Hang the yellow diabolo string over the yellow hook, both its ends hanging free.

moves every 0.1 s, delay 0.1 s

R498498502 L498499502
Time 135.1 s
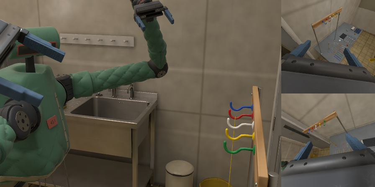C517 R465532386588547510489541410110e370622390 L520527574535549420406520471110e524594696

R500499504
R503501507499500500494
R509503512498500501500
R515506518498501502493
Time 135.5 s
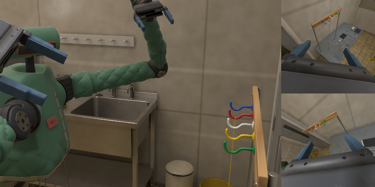C517 R467533388588547510489540409104e370622390 L520527574535549420406520471110e524594696

R521509524497501503500
R528512531496501504492 L499499503
R531513534496501504500
R532514536495501505493
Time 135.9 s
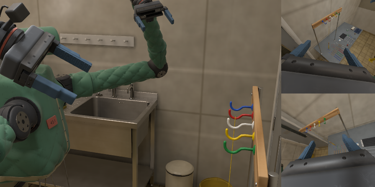C517 R478538399585552506485535408089e369619390 L520527574535549420406520471110e524594696

R532515535495502505500
R532515535495502504493
R533515536496501504500
R532514535496501504493
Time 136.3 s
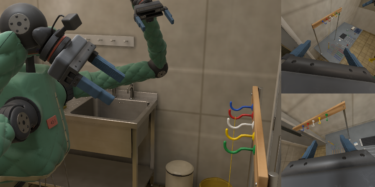C517 R493545413581559500480527406075e367608390 L520527574535549420406520471110e524594696

R533514536495501504500
R533514537495501504492e501443508
R533514537496501504500e507440511
R533514536496501504493e512440513
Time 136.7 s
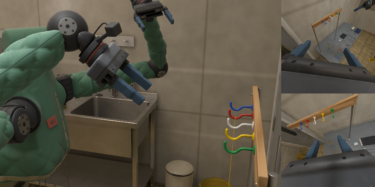C517 R507552428577564494477519405060e365587392 L520527574535549420406520471110e524594696

R533515536495501504500e518437517
R533514536495502504493e523439519
R533514535496502504500
R534514535496501504494
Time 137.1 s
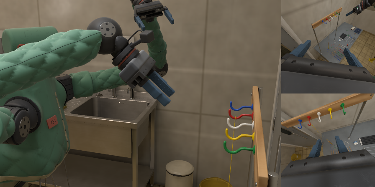C517 R521559441573568488474512404046e371561399 L520527574535549420406520471110e524594696

R535515532496501504500
R535515528496501504496
R536516522496501503500 L498498501
R537517516497500502500e546475520
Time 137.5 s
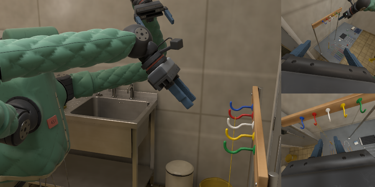C517 R538567455567572482471503404036e385539410 L520527574535549420406520471110e524594696

R534516508498500501500e543486515
R530515501
R521510499500500500500
R512505499
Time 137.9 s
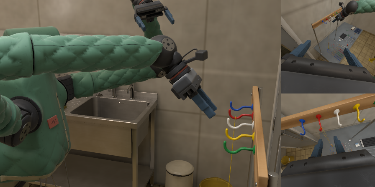C517 R553575457565573480471500404036e399532416 L520527574535549420406520471110e524594695

R505501500
hold
hold
hold
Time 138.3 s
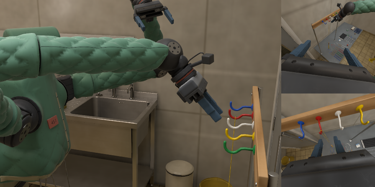C517 R556577457565573480471500404036e402531417 L520527574535549420406520471110e524593696

hold
hold
hold
R497496502
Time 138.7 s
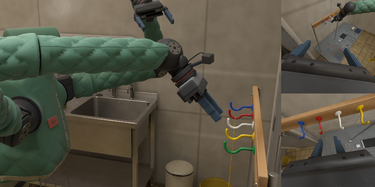C517 R556577457565573480471500404036e403531417 L520527574535549420406520471110e524594696

hold
hold
hold
hold
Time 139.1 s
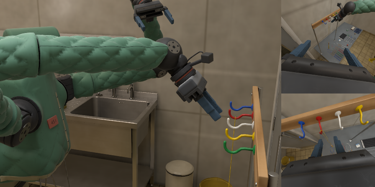C517 R555576457565573480471500404036e402531417 L520527574535549420406520471110e524594696

R501501501
R504504500
R509509499
R512512498
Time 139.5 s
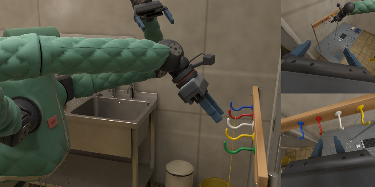C517 R557578456565573480471500404036e403531417 L520527574535549420406520471110e524594696

R513513498
R511512498
R509511499
R509510498
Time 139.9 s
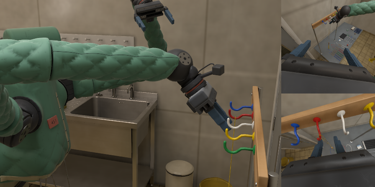C517 R563584455565573480471500404036e408532418 L520527574535549420406520471110e524594696

R509509498
R508510498
R506507499
R505505500
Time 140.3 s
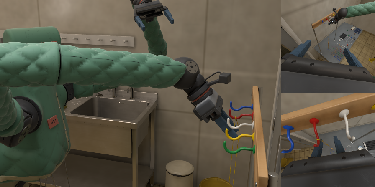C517 R567589453565573480471500404036e412533419 L520527574535549420406520471110e524594696

hold
hold
R498497502500500499464
hold
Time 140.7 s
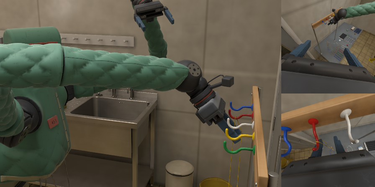C517 R569590453565573480471500404036e414533419 L520527574535549420406520471110e524594696

hold
hold
hold
L499499502
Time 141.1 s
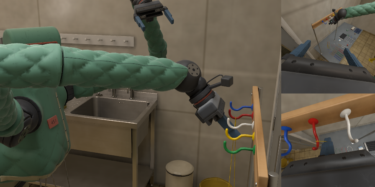C517 R568590453566573480471500404000e414533419 L520527574535549420406520471110e524594696

hold
hold
hold
hold
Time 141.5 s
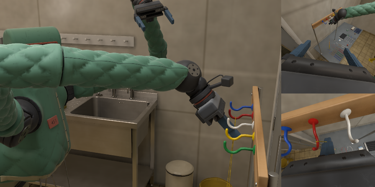C517 R568590453566573480471500404000e414533419 L520527574535549420406520471110e524594696

hold
hold
R499498503
hold
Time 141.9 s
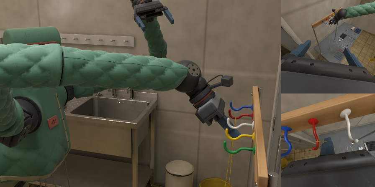C517 R568590453566573480471500404000e414533419 L520527574535549420406520471110e524594696

R498498502
hold
hold
hold
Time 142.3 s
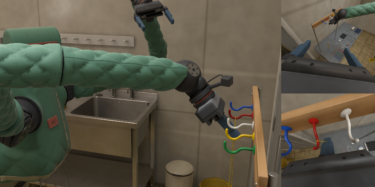C517 R568590453566573480471500404000e414533419 L520527574535549420406520471110e524594696

hold
hold
hold
hold
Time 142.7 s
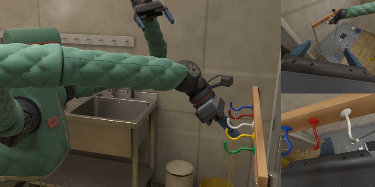C517 R568590453566573480471500404000e414533419 L520527574535549420406520471110e524594696

hold
hold
hold
hold
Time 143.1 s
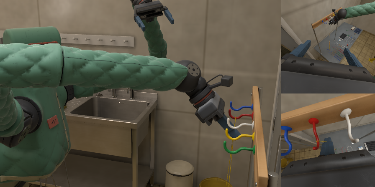C517 R568590453566573480471500404000e414533419 L520527574535549420406520471110e524594696

hold
hold
R498494500498498501500
R498489498495496502500
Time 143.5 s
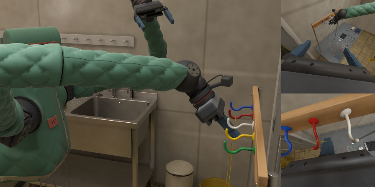C517 R568590453566573480471500404000e414533419 L520527574535549420406520471110e524594696

R497483496492492503500e507500502
R496478495490489503500e505501501
R497474496489488503500e505498503
R498473499489488504500
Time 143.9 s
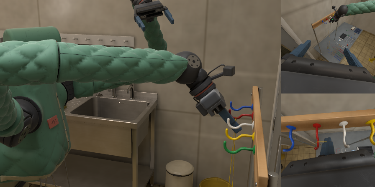C517 R568583451565573480484487402000e412532419 L520527574535549420406520471110e524594696

R499472502488488504500
R499471506488487503500
R500473511490489503500
R500477514492491502500
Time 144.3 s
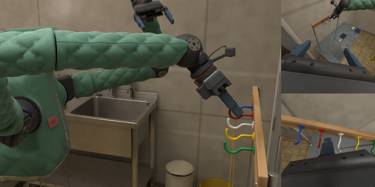C517 R568572452565573479503470405000e411529421 L520527574535549420406520471110e524594696

R500483513495494501500
R499490510497497501500
R499495505
R499497502
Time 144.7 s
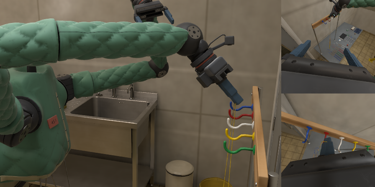C517 R568566456565573479512463408000e412526424 L520527574535549420406520471110e524594696

hold
hold
hold
hold
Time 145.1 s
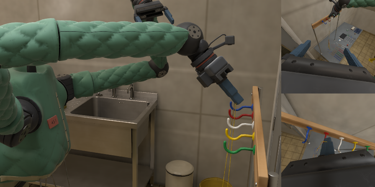C517 R568566456565573479511464408000e412526424 L520527574535549420406520471110e524594696

hold
hold
hold
hold
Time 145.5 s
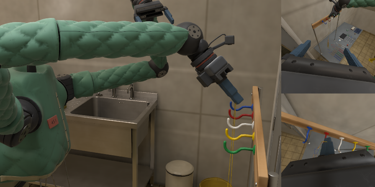C517 R568566456565573479511463408000e412525424 L520527574535549420406520471110e524594696

hold
hold
hold
hold
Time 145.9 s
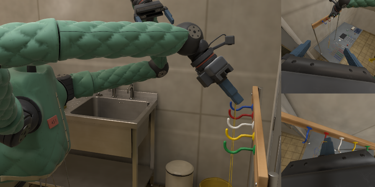C517 R568566456565573479511464408000e412526424 L520527574535549420406520471110e524594696

hold
hold
hold
R498498502
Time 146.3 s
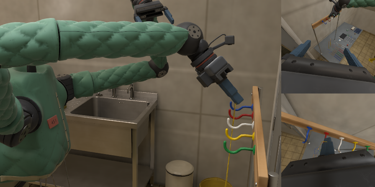C517 R568566456565573479511463408000e412525424 L520527574535549420406520471110e524594696

R494498503
R488498504
R480498505500499500500e497506494
R474498504
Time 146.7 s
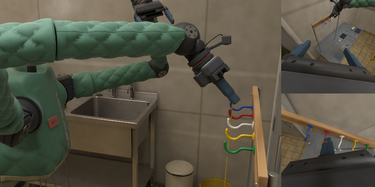C517 R565566457565573479512463408000e410526424 L520527574535549420406520471110e524594696

R477498495
R484497486
R489499481
R492499481
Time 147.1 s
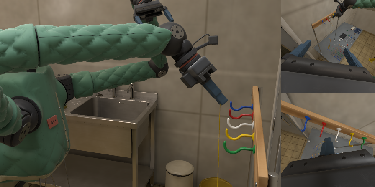C517 R557566453565573480512464408000e403529419 L520527574535549420406520471110e524594696

R493498481
R492498481
R490498481e499513491
R490497481
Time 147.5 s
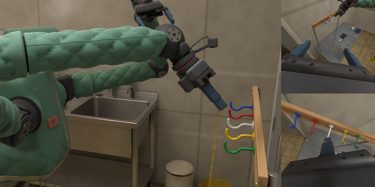C517 R554566444565573480512464408000e398534415 L520527574535549420406520471110e524594696

R490497480
R491498481
R491499481
R493498481
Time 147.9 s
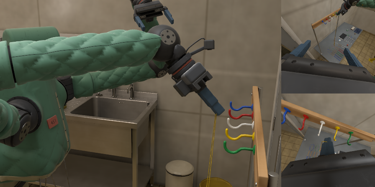C517 R551566434565573480512464408000e394539410 L520527574535549420406520471110e524594696

R497498480
R503498481
R512499486
R520500490
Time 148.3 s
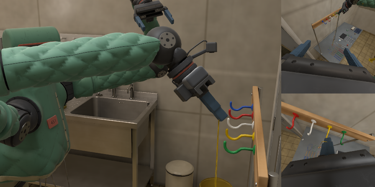C517 R551566425565573480512464408000e392543408 L520527574535549420406520471110e524594696

R518504491501502499500
R511507489503504499500e517505500
R501512487505506498500e510510496
R495516488507507497500
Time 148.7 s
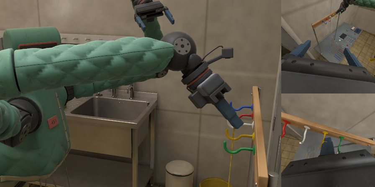C517 R558569420565573480508467406000e397542409 L520527574535549420406520471110e524594696

R494519493509510497500
R496522499510512497500
R499522503511513496500
R500522505511513496500
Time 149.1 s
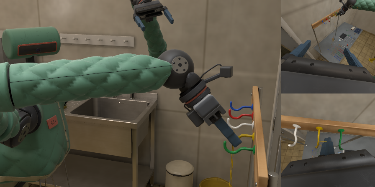C517 R557579417565573480492480402000e395547406 L519527573535549420406520471110e524594696

R501521507511512497500
R500518507510510497500
R499514506507508498500e512504499
R498510505505506498500
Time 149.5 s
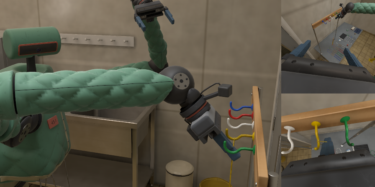C517 R558588419565573480475496403000e396549405 L520527574535549420406520471110e524594696

R499504503503504499500
hold
hold
hold
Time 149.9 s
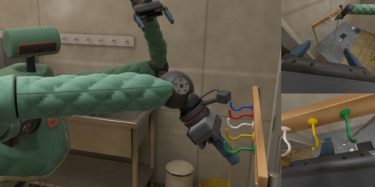C517 R558590419565573480470500405000e397550405 L520527574535549420406520471110e524594696

R498498502
hold
hold
hold
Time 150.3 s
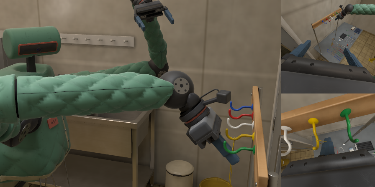C517 R558590420565573480471500404000e397550405 L520527574535549420406520471110e524594696

hold
R499498502
hold
hold
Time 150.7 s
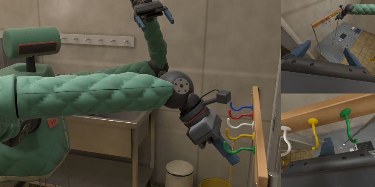C517 R558590420565573480471500404000e397550405 L520527574535549420406520471110e524594696

hold
hold
hold
hold
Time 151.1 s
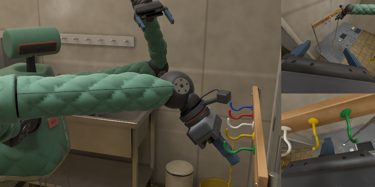C517 R558590420565573480471500404000e397550405 L520527574535549420406520471110e524594696

hold
hold
R498498502500500500522
hold
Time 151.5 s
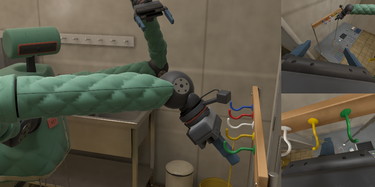C517 R558590420565573480470500404000e397550405 L520527574535549420406520471110e524594696

hold
hold
hold
hold
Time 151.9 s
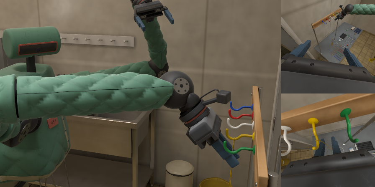C517 R558590420565573480471500404022e397550405 L520527574535549420406520471110e524594696

R498497502
R495494502
R491489504
R485483506
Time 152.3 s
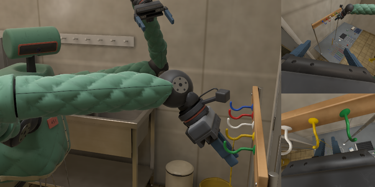C517 R557589420565573480470500404022e396550405 L520527574535549420406520471110e524594696

R480479507500500499503
R476477508
R471478510500500500516
R464480512
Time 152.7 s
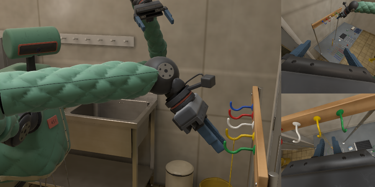C517 R548581423566573480471500404035e389551404 L520527574535549420406520471110e524594696

R458483514500500501523e480514493
R454486515
R453489516500500500527
R453491516
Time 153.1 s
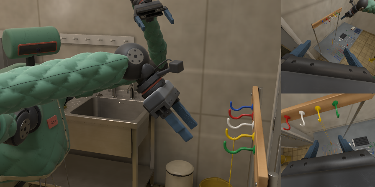C517 R530575428566573480471500404075e378558400 L520527574535549420406520471110e524594696

R457493515500500501519
R466495512
R474496510500500501505
R483497507
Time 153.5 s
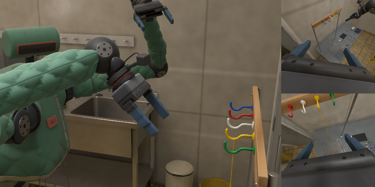C517 R514572433566573480471500404110e368570396 L520527574535549420406520471110e524594696

R491497504
R495498503
hold
hold
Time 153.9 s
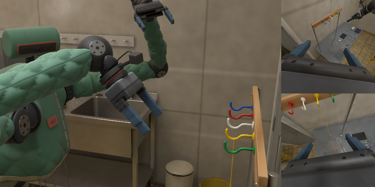C517 R511572434565573480471500404110e367574395 L520527574535549420406520471110e524594696

hold
hold
hold
hold
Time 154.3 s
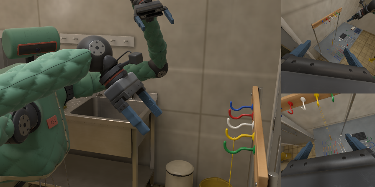C517 R510572434565573480471500404110e366574395 L520527574535549420406520471110e524594696

hold
hold
hold
hold
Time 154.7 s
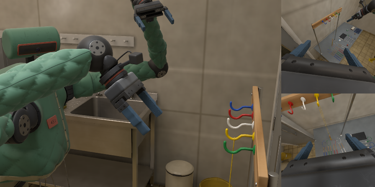C517 R511572434565573480471500404110e366574395 L520527574535549420406520471110e524594696

hold
hold
hold
hold
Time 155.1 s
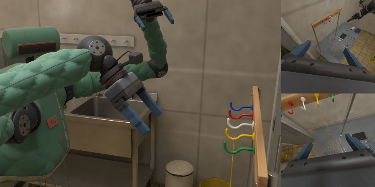C517 R510572434565573480471500404110e366574395 L520527574535549420406520471110e524594696

hold
hold
hold
hold
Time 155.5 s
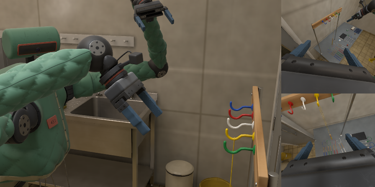C517 R511572434565573480471500404110e366574395 L520527574535549420406520471110e524594696

hold
hold
hold
hold
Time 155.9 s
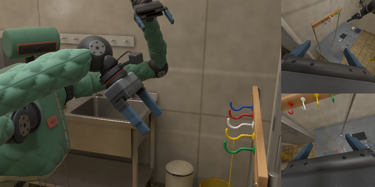C517 R511572434565573480471500404110e366574395 L520527574535549420406520471110e524594696

hold
hold
hold
hold
